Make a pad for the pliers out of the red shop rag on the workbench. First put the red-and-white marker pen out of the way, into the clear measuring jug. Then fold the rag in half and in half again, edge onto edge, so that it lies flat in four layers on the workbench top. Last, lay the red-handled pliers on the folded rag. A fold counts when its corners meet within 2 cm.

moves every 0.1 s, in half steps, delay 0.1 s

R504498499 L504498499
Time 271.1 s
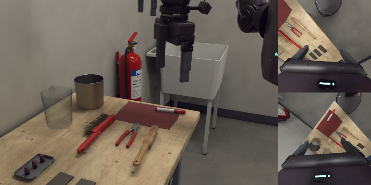C522 R509538558500600500540500408110e586472553 L523557427500600500539500408110e596483400

R504504499 L504504499
R503516498e493520498 L504518499e495522504
R503532498e493536498 L503536498e496540505
R503546498e493546500 L503546498e495548504
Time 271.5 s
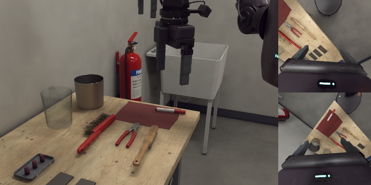C522 R509542558500600500540500408110e586477554 L523562427500600500539500408110e596487400

R503548498e494546505 L503548498e494548502
R504544499e494544502 L504544499e496546501
R504538499e493540498 L504538499e496542505
R504532499e492538493 L506532498e498540507
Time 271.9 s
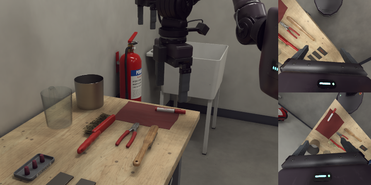C522 R509553558500600500540500408110e586486555 L523572427500600500540500408110e595497399

R504520499e492532486 L504522499e500534513
hold
hold
hold
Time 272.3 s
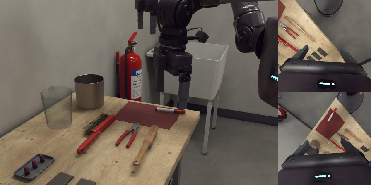C522 R509555558500600500540500408110e586490553 L523574427500600500540500408110e596501400

L506500498
hold
R503510498502504499460
R506536498502512493460e482504496
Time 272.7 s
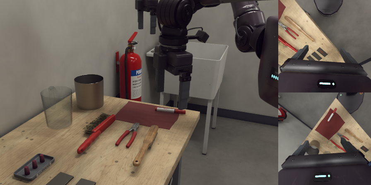C522 R509557558501600500537500407110e586490554 L523574427500600500540500408110e596501400

R509566498505522486460e470510497
R510592497507532482500e454516499
R510610497504536479500e443530508
R512614496503536478460e436544518 L503500500
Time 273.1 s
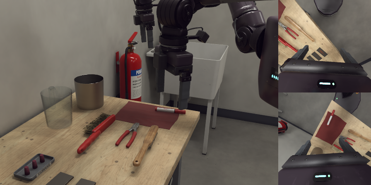C522 R511576558514599502517500401083e577494554 L523574426500600500540500408110e596501400

R515614494501536479467e434552522
R520614493501534482500e441548512
R521614491500532483500e444550509
R524610489498528484500
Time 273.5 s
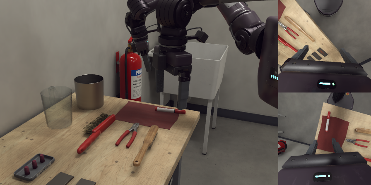C522 R514602556530595497491500400050e565505558 L523575427500600500539500408110e596501400

R524610489498524487500
R528608491499520488500
R530594493500514493500
R527570492499506498500
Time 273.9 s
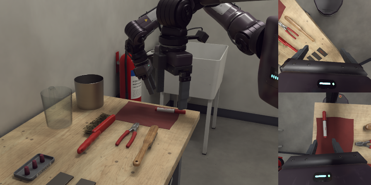C522 R519626554539592491476501403050e558519564 L523575427500600500539500408110e596501400

R520540493498502501500
R511514494
hold
hold
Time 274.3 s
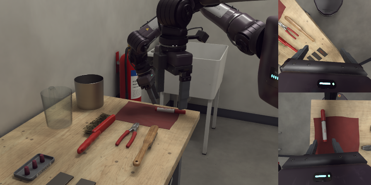C522 R522631554538592490475500403050e558522566 L523574427500600500540500408110e596501400

R503498500
hold
hold
R507496500
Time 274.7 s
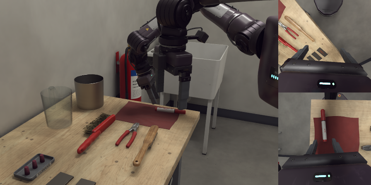C522 R522632554538592490475500403050e558522566 L523575427500600500540500408110e596501400

hold
R504496499
hold
hold
R509514498
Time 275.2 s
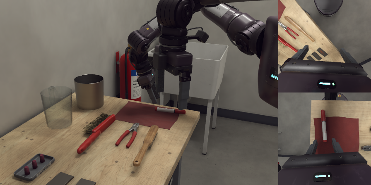C522 R522631554538592490475500403050e559522567 L523574427500600500540500408110e596501400

R515528496
R519534496
R516532495
R515526496
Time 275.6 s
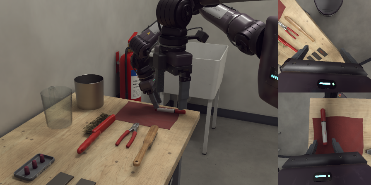C522 R525639553538592490475500403050e558526568 L523574427500600500540500408110e596501400

R512518496
R509508498
R504500499
hold
